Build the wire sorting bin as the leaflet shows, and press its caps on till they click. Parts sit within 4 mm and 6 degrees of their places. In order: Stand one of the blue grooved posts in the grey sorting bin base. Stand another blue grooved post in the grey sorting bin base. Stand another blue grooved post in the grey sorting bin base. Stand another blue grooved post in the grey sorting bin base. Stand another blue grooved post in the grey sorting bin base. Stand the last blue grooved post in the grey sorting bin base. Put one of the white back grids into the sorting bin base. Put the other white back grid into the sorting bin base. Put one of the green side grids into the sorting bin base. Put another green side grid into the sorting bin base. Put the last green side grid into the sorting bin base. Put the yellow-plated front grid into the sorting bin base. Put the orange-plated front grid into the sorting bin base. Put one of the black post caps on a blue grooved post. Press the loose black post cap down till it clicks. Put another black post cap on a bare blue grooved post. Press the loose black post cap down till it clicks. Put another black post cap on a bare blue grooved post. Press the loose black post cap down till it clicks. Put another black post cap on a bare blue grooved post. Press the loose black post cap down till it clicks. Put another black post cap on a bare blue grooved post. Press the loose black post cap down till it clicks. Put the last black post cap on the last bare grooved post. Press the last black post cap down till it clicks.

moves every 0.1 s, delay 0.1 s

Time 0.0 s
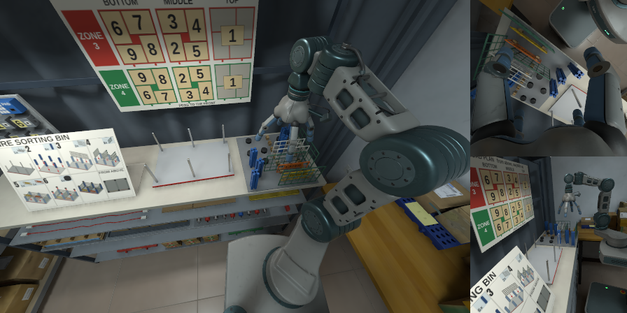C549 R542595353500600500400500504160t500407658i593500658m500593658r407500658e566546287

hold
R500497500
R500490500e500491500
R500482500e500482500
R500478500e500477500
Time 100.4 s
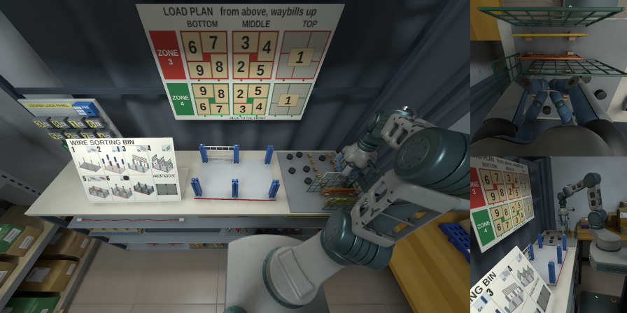C549 R618639345505600500430504572010t500487658i513500658m500516658r484500658e583548286

R500477501500500504500t500514492i479500487m500479488r521500488
R495465502m500481489r519500489
R488458505500500502500i481500488
R473464510
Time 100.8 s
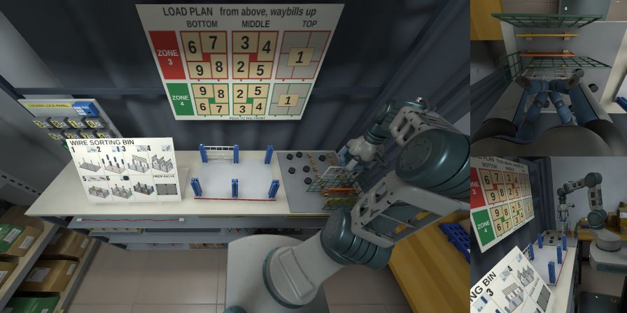C549 R616628346501600500430501572005t500489656i511500657m500513656r487500656e582547285

R461474515
R454480518
R452482518500501501500
R453483518
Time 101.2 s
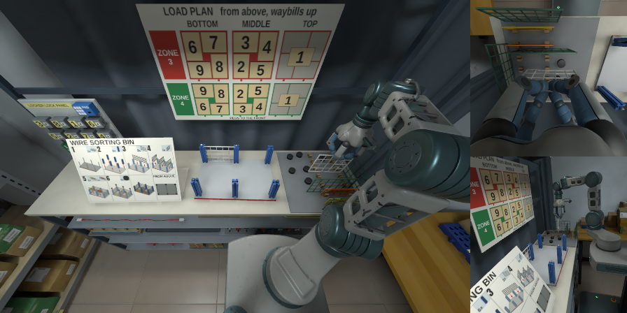C549 R600617352501600500430500572005t500489656i511500657m500513656r487500656e576547284

R453483518
R452483518e491500511
R452485518500500500500
R453486518
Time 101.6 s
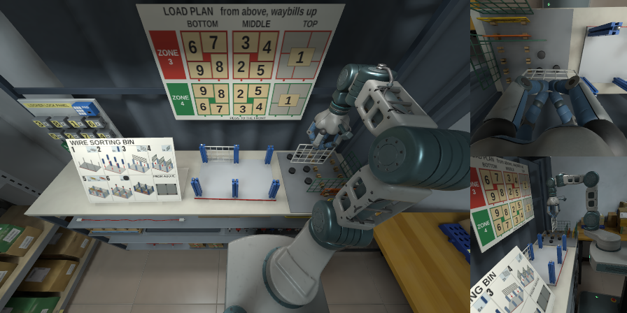C549 R577609361500600500431500573005t500489656i511500657m500513656r487500656e570547290

R452488519
R451489519
R452490518
R451491518500501500500
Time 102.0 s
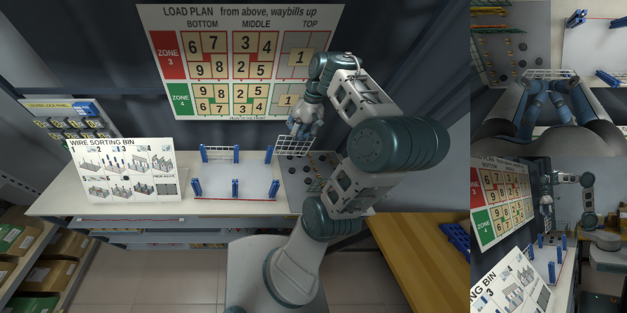C549 R559605368500600500431500573005t500489656i511500657m500513656r487500656e565547296

R451492519
R451492519
R451493519
R453494518
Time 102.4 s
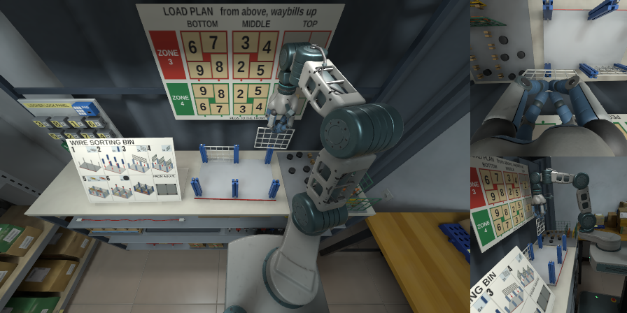C549 R539602376500600500432500573005t500489656i511500657m500513656r487500656e556548306

R456496516
R469503511
R482509507
R493507503501501501500
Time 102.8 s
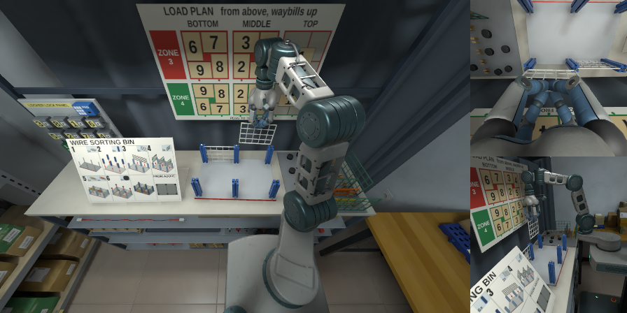C549 R523603383501600500432501573005t500489656i511500657m500513656r487500656e546550316

hold
hold
hold
R501500500
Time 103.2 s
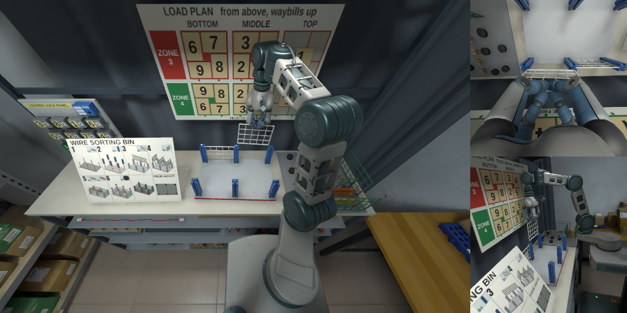C549 R522603383500600500432500574005t500489656i511500657m500513656r487500656e546550316

hold
hold
R501504499
R502508498
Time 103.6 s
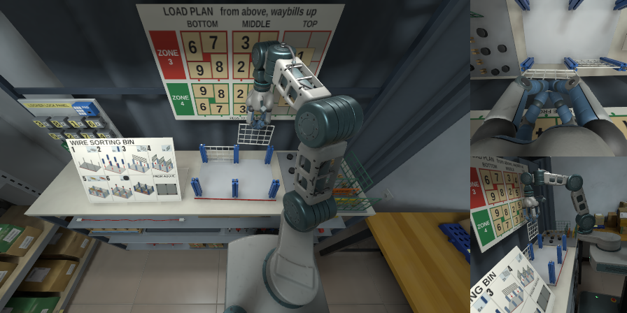C549 R522604383500600500432500574005t500489656i511500657m500513656r487500656e546550316

R502509499500501500500
R501508500
R502506500
R504505500
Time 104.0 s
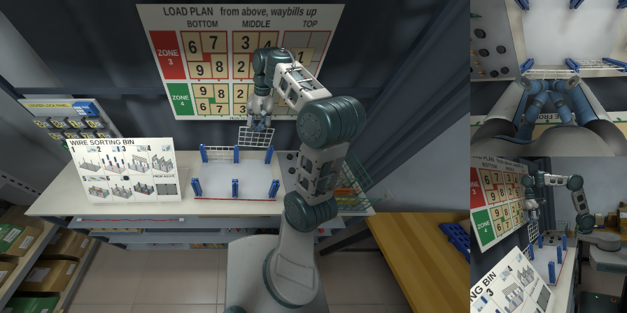C549 R523608383500600500433500574005t500489656i511500657m500513656r487500656e547549315

R503504500
R501504500
R500504500
R500504500
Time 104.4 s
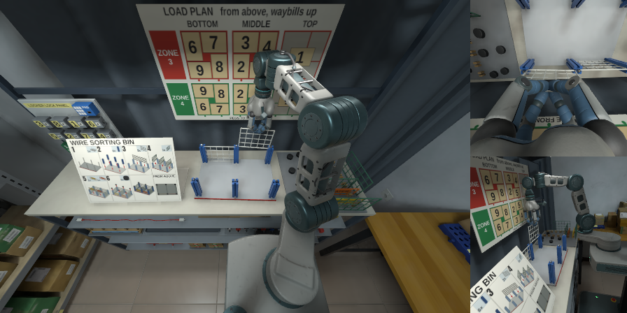C549 R523610383500600500433500574005t500489656i511500656m500513656r487500656e547549315

hold
hold
hold
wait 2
R497509499t500512494i481499489r519499489
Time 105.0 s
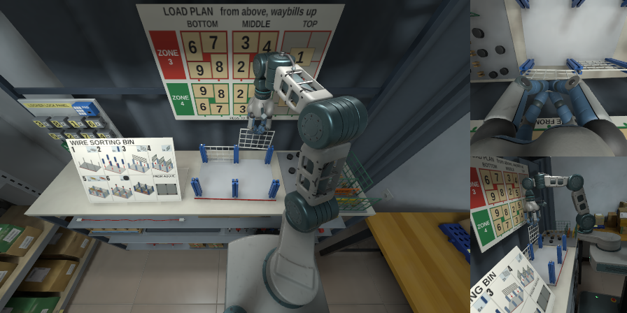C549 R523610383500600500433500574005t500489656i511500656m500513656r487500656e547549315

R494520499
R494532500
R497539500e503504505
R499543500i481499488r518499489
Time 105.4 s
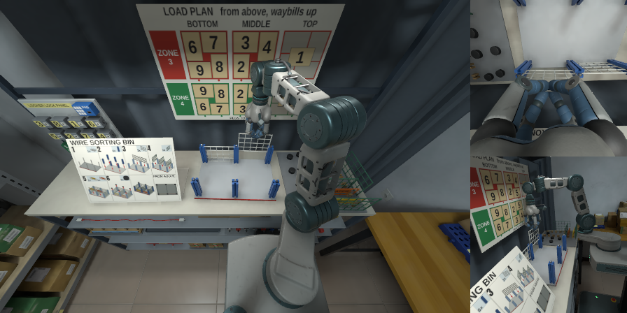C549 R522618383500600500433500574005t500489657i511500657m500513656r487500656e547550315

R501542500
R500533500i481499488r518499489
R500521499i481499488r518499489
R500509499i481499488r518499489
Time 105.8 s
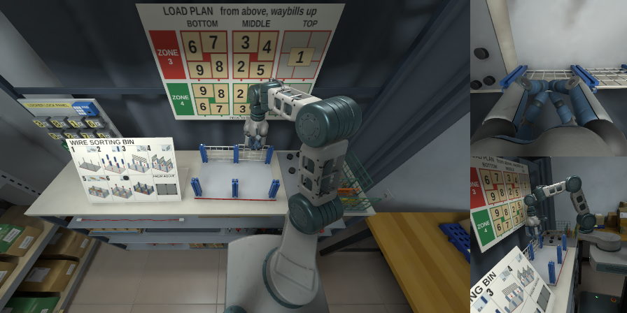C549 R521636383500600500433500574005t500489657i511500657m500513656r487500656e547551318

Ri481499488r518499489
R500501500i481499488r518499489
Ri481499488r518499489
Ri481499488r518499489
Ri481499488r518499489
Ri481499488m500483490r518499489
Rt500512493i481499488r518499490
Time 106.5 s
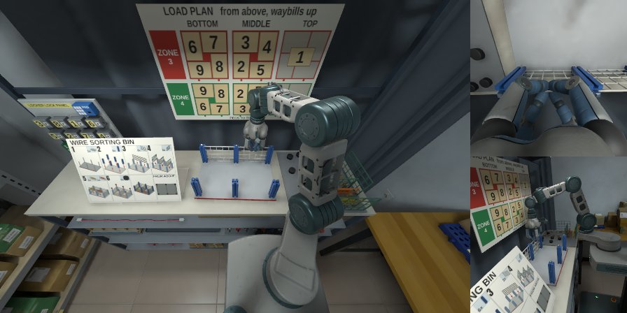C549 R521638383500600500433500574007t500488657i512500657m500514657r486500657e547551318

Rt500509495i485499492m500487493r514499493
Rt500503499i495500498m500495498r505500498
Rt500499500i501500500m500501500r499500500
Rt500497500i503500500m500503500r497500500
Rt500495499i505500499m500505499r495500499
Rt500492500i507500500m500507500r493500500
Rt500492501i507500500m500507501r493500501
Rt500496501i504500501m500502501r498500501
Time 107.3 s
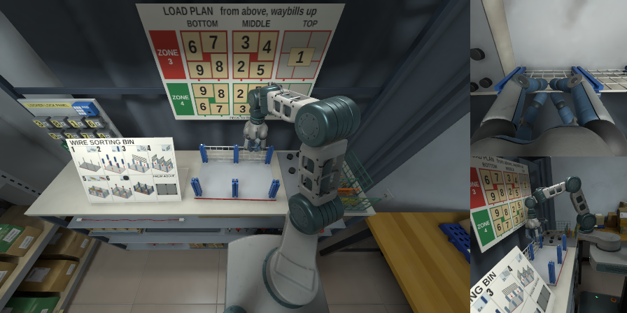C549 R521638383500600500433500574019t500481657i518500657m500520656r480500656e547551318

R500498500
R501489499t500501500
R505479497
R518479488
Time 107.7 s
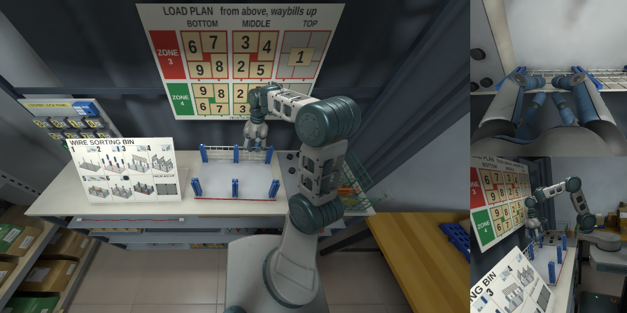C549 R522636382500600500433500574023t500479657i521500658m500521657r479500657e548551318

R532484478
R542490472
R544494470499499500500
R544496470
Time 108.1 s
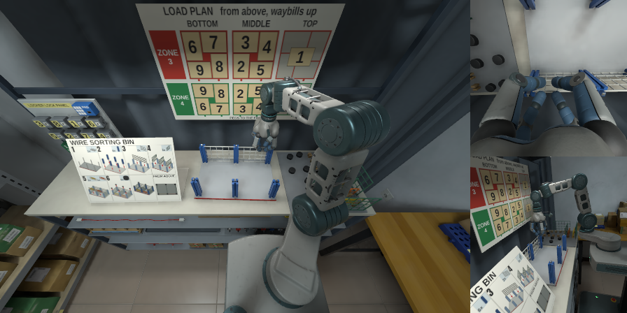C549 R535629373500600501433499574022t500480657i521500658m500521657r479500657e558547304

R544495469
R545495469
R545495469
R544496470
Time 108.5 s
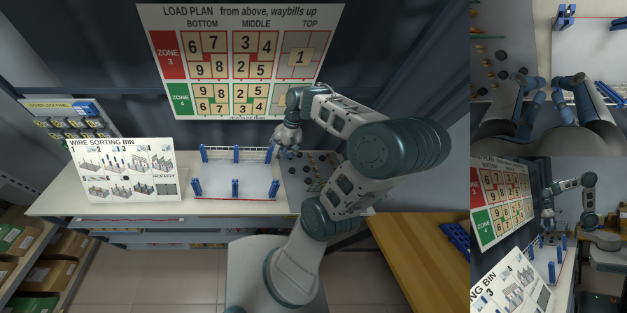C549 R552627361500600500432499574022t500480657i521500658m500521657r479500657e565546292

R544496470
R544495470
R544495470
R544496470e510500471
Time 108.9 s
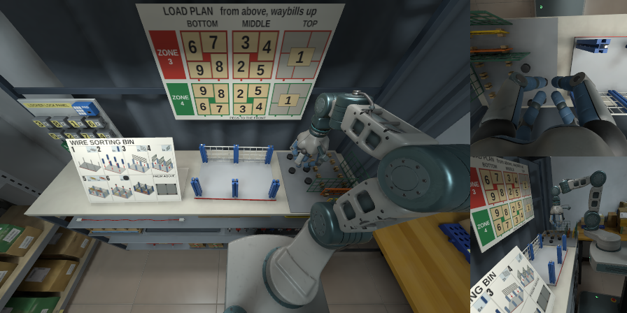C549 R573625346499600500432499574022t500480657i521500658m500521657r479500657e571547274

R544496470500499499500
R545495469
R544495470
R544495470
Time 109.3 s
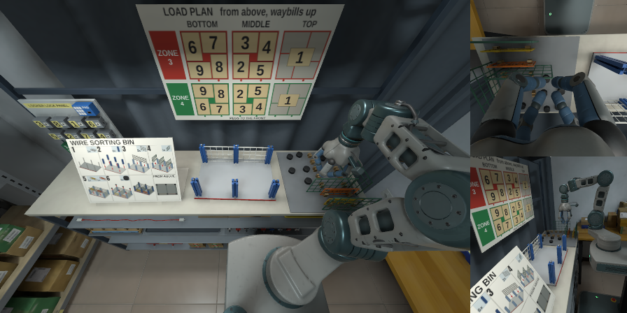C549 R591623333500600501432499573022t500480657i521500658m500521657r479500657e573547263

R544496470
R543496471
R540496473
R532497479
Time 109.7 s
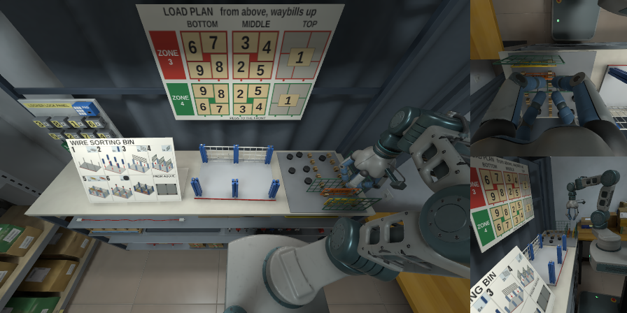C549 R610622320500600501432499573022t500480657i521500658m500521657r479500657e574547258

R522498485
R511499492
hold
hold
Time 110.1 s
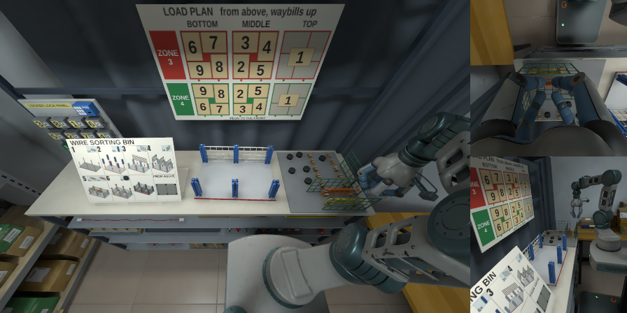C549 R618621315500600500432500573022t500480657i521500658m500521657r479500657e574547257

hold
hold
hold
R500510501
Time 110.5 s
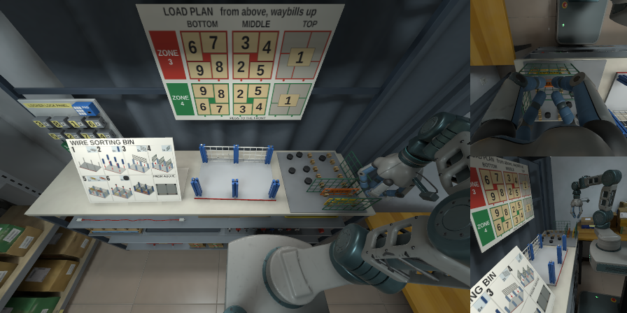C549 R618621315500600500432500573022t500480657i521500658m500521657r479500657e574547257

R500522501500501501500
R500533501500501502500
R500537500500500503500
R499532500500500503500
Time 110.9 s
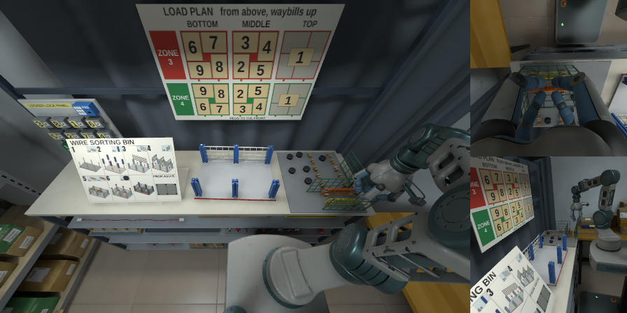C549 R618631315498600500432499574022t500480657i521500658m500521657r480500657e576547259

R500523500500500502500t500505500i494500500m500496500r504500500
R500512500501499501500
Rt500505500i494500499m500496500r504500500
R500500500500499500500t500505500i494500499m500496500r504500500
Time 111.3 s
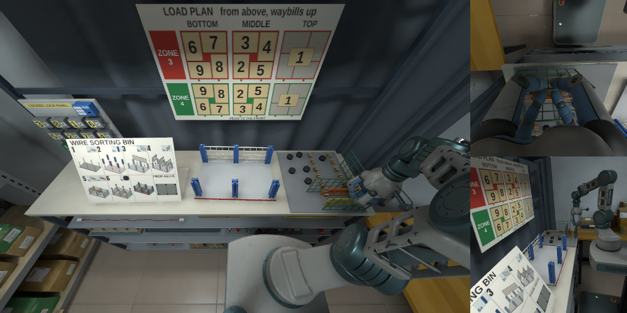C549 R617640315495600500432497573015t500484657i516500658m500518657r482500657e579546263

Rt500505500i495500500m500496500r504500500
Rt500505500i498500500m500495500r505500500
Rt500504497i493500496m500493496r507500496
R499498500t500509494i486500491m500485491r515500491
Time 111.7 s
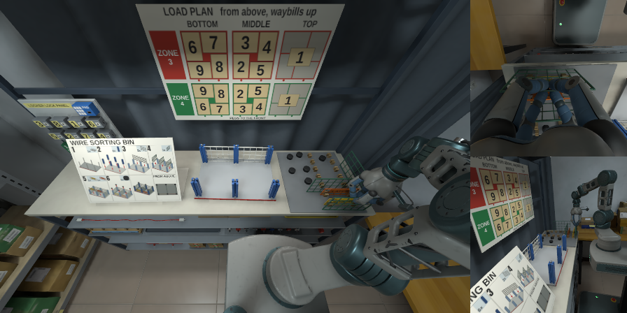C549 R618639315495600500431497573009t500487658i513500658m500515658r485500658e579546263

R499488500500500498500t500513491i479500487m500480487r520500487
R499475500500500496500i481500488
R499461500t500511493m500482489r518500489
R496452501500499498500t500511494m500483490r517500490
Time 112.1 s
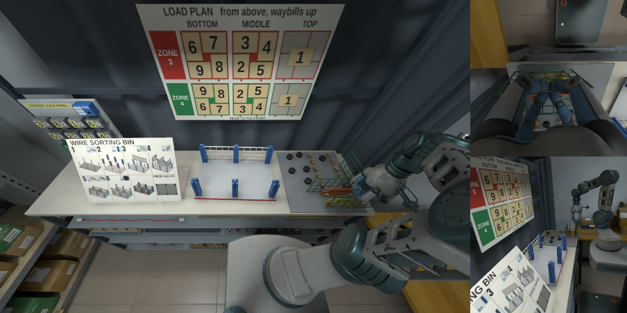C549 R617633315499600500431499573005t500489656i511500656m500513656r488500656e577546261

R487451504500496499500
R475456507500493500500e494502489
R462468510500489500500t500509495r514500492
R454479512499487500500
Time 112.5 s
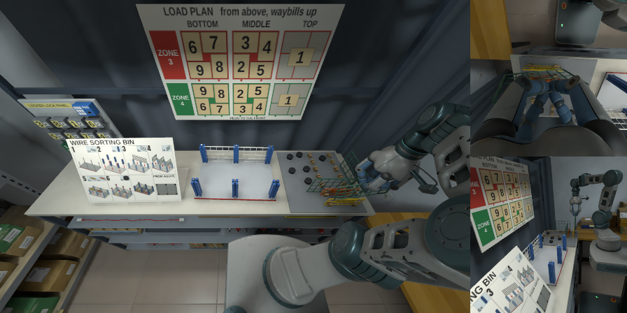C549 R610613317500600501426500568001t500492655i510500656m500512656r491500654e573547256

R448486514499486500500
R447489515499485501500
R448490514500485501500
R448490514500485500500
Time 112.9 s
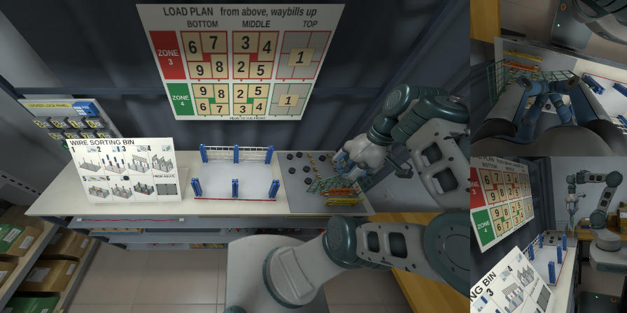C549 R586607324500600500412500548000t500492654i509500655m500511655r491500654e573550253

R447491514500486500500t500506497m501485491r511500494
R447491514500486500500
R447491514500485500500m501484491
R446491515500485500500m501484491
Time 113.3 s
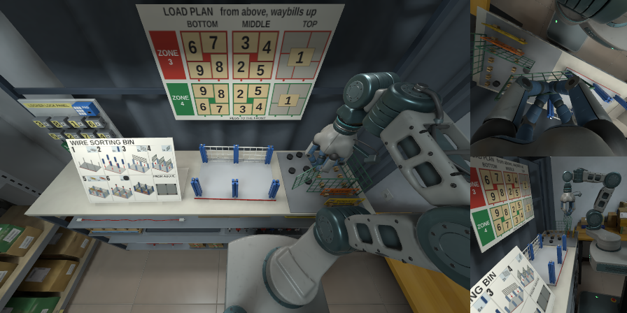C549 R567603329500600500405500532000t500492654i509500655m500511655r491500654e574551257

R446492515500485500500m501485491
R446493515500485501500m501485490r511501493
R446494515500485501500m502485490r511501493
R446494514500485500500m502485490r511501493
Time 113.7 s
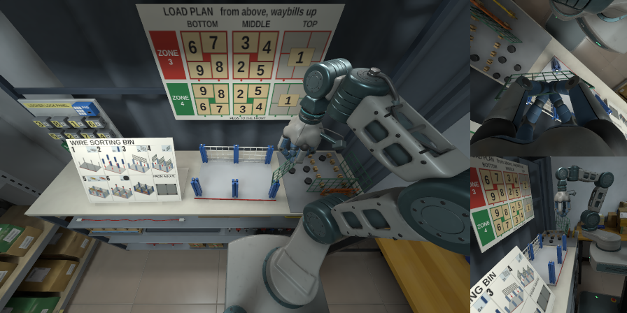C549 R545600335500600500401500510000t500492654i509500655m500510655r491500654e574550269

R446494514500485500500i483501490m502485491r511501494
R447495514500485501500i483501490m502485491r510501494
R447496514500486501500i483501490m502485491r510501494
R447496514500486501500i483501490m502484491r511501494
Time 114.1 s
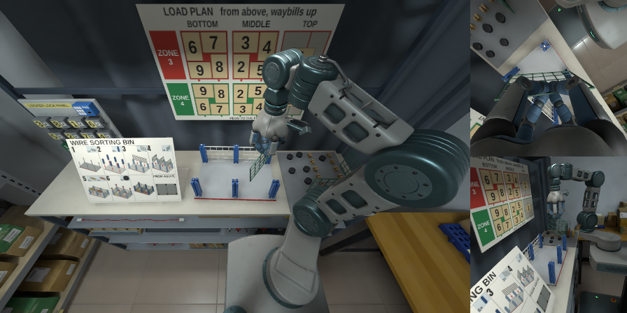C549 R522598342500600500401500489000t500492654i509500655m500510655r491500654e566547284

R447496514500485500500t501506497i483501489m502484490r511501494
R447497514501485500500t501506497i483501489m502484490r510501494
R447498514501485501500t501506497i483501489m502484490r511501494
R447498514500486501500i483501489m502484490r511501494
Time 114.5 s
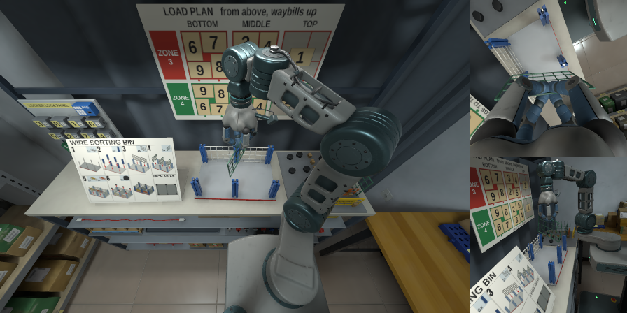C549 R500596348501600500405501468000t500492655i509500655m500511655r491500654e552546297

R447498514500486501500t501506497i483501489m503484490r511501494
R447498514501485501500t501506497i483501489m503484490r510501494
R448498514501485500500t501506497i483501489m503484490r510501494
R449499514501486500500t501506497i483501489m503484490r510501494
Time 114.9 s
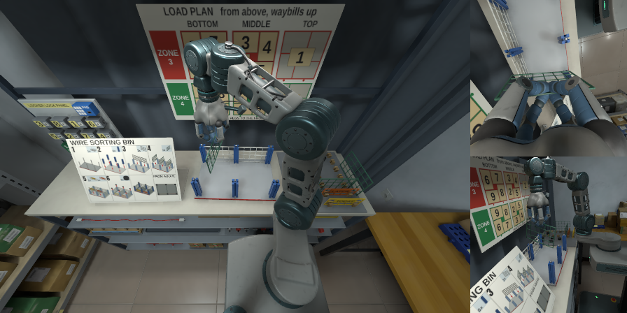C549 R474595355500600500416500446000t500492655i509500655m500511655r491500654e528549311

R451505513501487501500t501506497i483501489m503484490r510501494e457516521
R458512511501488501500t501506496i483501488m503484489r510501494
R474519507500492500500t501506496i483501488m503484489r510501494
R488520503t501506496i483501488m503484489r510501494
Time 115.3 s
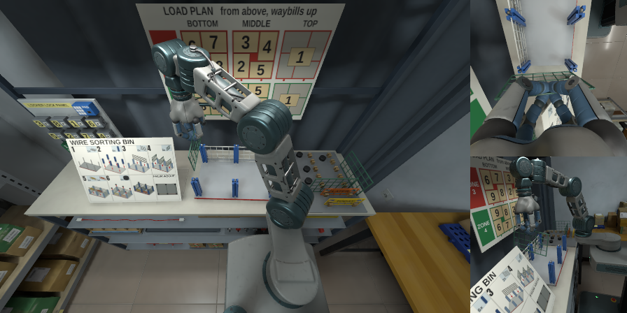C549 R457600360501600500426500432000t500492654i509500655m500511655r491500654e513555319

R498513501t501505497i483501489m503484490r510501494
R502504500501500501500t501505497i483501489m503484490r510501494
Rt501505497i483501489m503484490r510501494
Rt501506497i483501489m503484490r510501495
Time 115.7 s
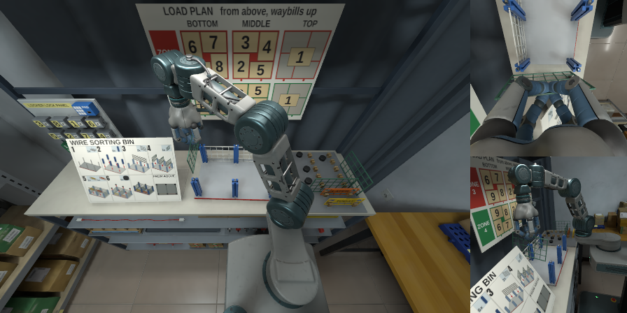C549 R456604360500600500427500432000t500492654i509500655m500510655r491500654e513555319

R500499500t501506497i483501489m503484489r510501494
Rt501505497i483501489m503483489r510501494
Rt501505497i483501489m503483490r510501494
Rt501505497i483501489m503484490r510501495
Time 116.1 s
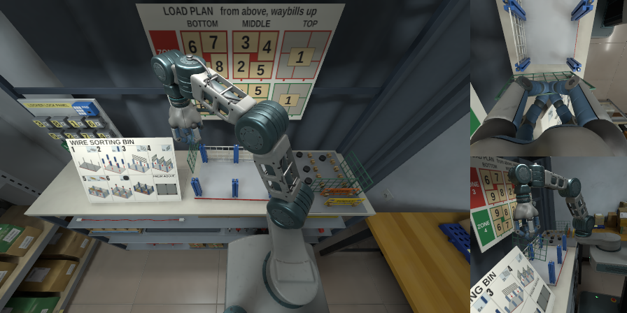C549 R456604360500600500427500432000t500492654i509500655m500510654r491500654e513555319

Rt501505497i483501489m503484490r509501495
Rt501505497i483501489m503483489r509501494
Rt501505498i482501489m503483490r510501495
Rt501505498i482501489m503483490r509501495
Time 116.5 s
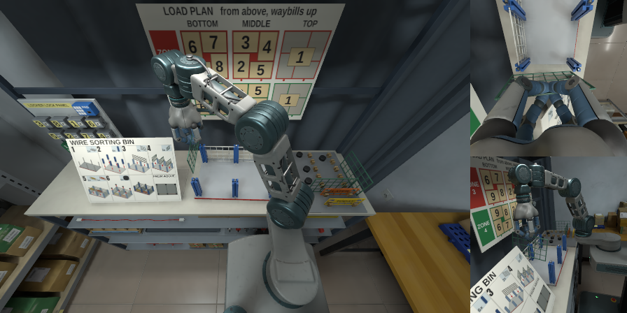C549 R456604360500600500427500432000t500492654i509500655m500510654r491500654e513555319

Rt501505497i483501489m503483489r509501495
R501500500498500500500t501506497i482501488m503483489r510501494
R502501500496500500500t501505497i482501488m504483489r510501495
R502502500496500500500t501505497i482501488m504483489r509501495
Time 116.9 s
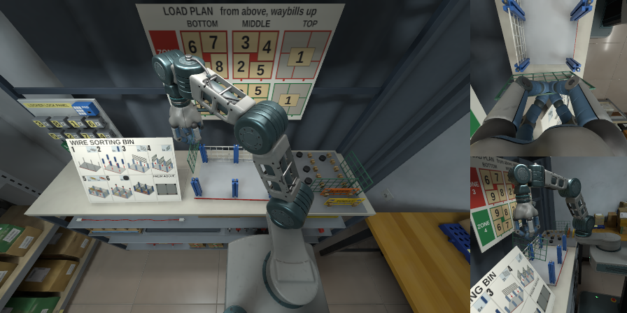C549 R457604360500600497427498432000t500492654i509500655m500510655r491500654e512556319

R503502500496500500500t501505497i482501488m504483489r509501495
R503501500496500500500t501505497i482501488m504483489r509501495
R502501499496500500500t501505498i482501489m504483489r509501495
R502502499496500500500t501505498i482501489m504483489r509501495
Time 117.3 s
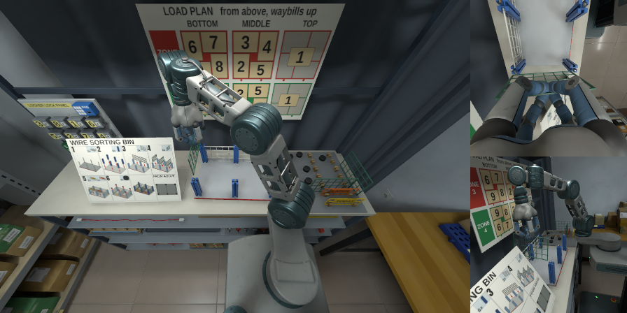C549 R457604360500600492427494432000t500492654i509500655m500510655r491500654e510558320

R503502500496500500500t501505498i482501489m504483489r509502495
R502501500497500500500t501505497i482501488m504483489r509502495
Rt501505497i482501488m504483489r509502495
Rt501505497i482501488m504483489r509502495
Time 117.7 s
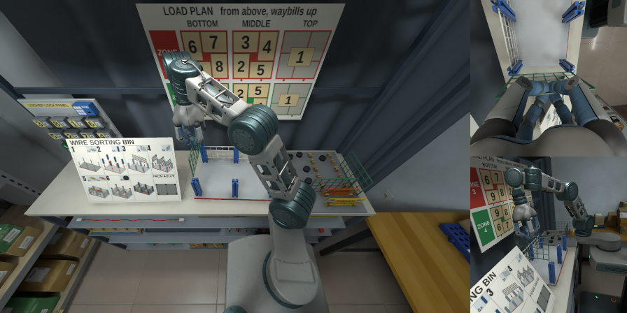C549 R458605359499599487427491433000t500492655i509500655m500510655r491500654e509560322

Rt501505497i482501488m504483489r509502495
Rt501505497i482501488m504483489r509502495
Rt501505497i482501488m504483489r509502495
Rt501505497i482501488m504483488r509502495
Rt501505497i482502488m504483488r509502495
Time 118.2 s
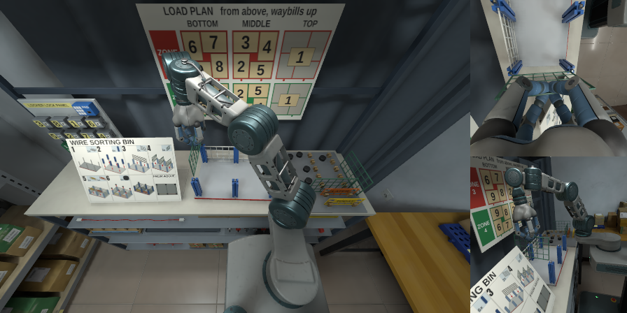C549 R458605359500599487427491433000t500492654i509500655m500510655r491500654e509560322

Rt501505497i482502488m504483489r509502495
Rt501505497i482502488m504484489r509502495
R500500500t501505497i482502488m504484489r509502495
R501504501t501505497i482502488m504483489r509502495
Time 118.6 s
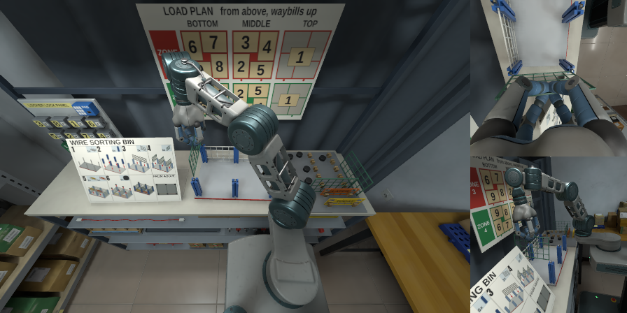C549 R458605359500599487427491433000t500492654i509500655m500510654r491500654e509560322

R502509502t501505498i482502488m504483489r508502495
R502510502t501505498i482502488m504483489r508502495
R501508501t501505498i482502488m504483489r508502495
R500505498t501505498i482502488m504483490r508502496
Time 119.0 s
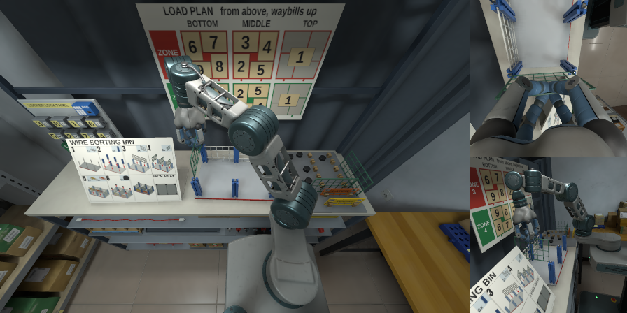C549 R459608360500599487427491433000t500492655i509500655m500510654r491500654e509561322

R500504496t501505498i482502488m504483490r508502496
R500504497t501505497i482502488m504483489r508502496
R500504499t501505497i482502488m504482489r509502496
R500504500t501505497i481502488m504483489r509502496
